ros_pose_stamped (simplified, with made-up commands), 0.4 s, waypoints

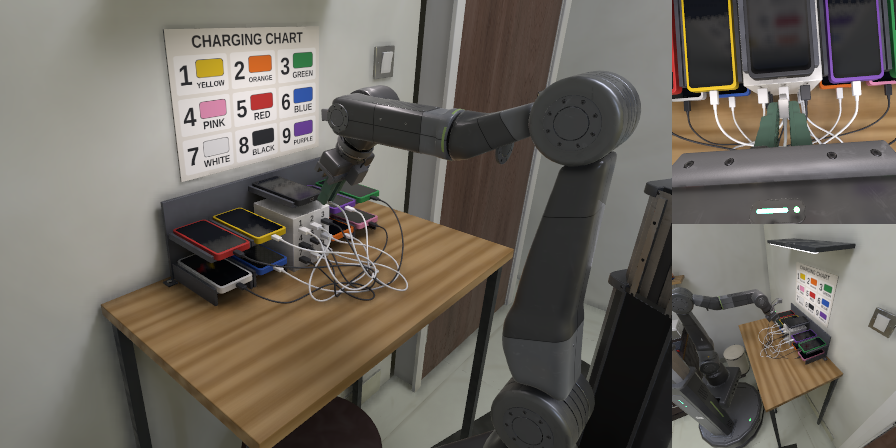R 245 -474 1025, 23 -44 -87, -88 -47 0, 11. Camera 550 414 1384, -31 -86 -41, -94 34 2
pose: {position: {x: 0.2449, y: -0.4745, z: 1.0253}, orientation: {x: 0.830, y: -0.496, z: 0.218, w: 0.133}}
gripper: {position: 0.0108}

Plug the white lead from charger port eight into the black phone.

pose: {position: {x: 0.2501, y: -0.4844, z: 1.0192}, orientation: {x: 0.829, y: -0.497, z: 0.220, w: 0.134}}
gripper: {position: 0.0000}
